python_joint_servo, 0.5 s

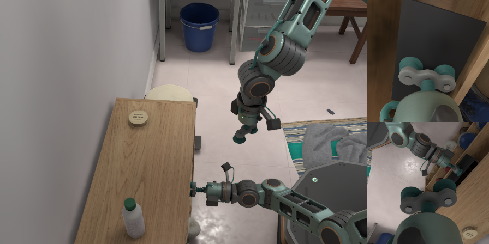R joints 130 -11 51 94 39 -36 53, 480 62 709, -1 1 -100, 57 82 0, 40. L joints 17 -2 128 54 -57 -3 -64, 625 95 434, 99 14 1, 1 0 -100, 0. Torso joints 400. Camera 513 673 1419, 14 -65 -75, -98 -21 0
right.servo_j([2.269, -0.199, 0.893, 1.642, 0.687, -0.625, 0.931])
right.gripper.move(0.040)
left.servo_j([0.300, -0.030, 2.236, 0.951, -0.999, -0.058, -1.114])
left.gripper.move(0.000)
torso.move(0.400)

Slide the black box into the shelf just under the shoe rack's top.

right.servo_j([2.268, -0.199, 0.892, 1.641, 0.687, -0.626, 0.930])
left.servo_j([0.332, -0.056, 2.188, 0.827, -1.042, -0.077, -1.020])
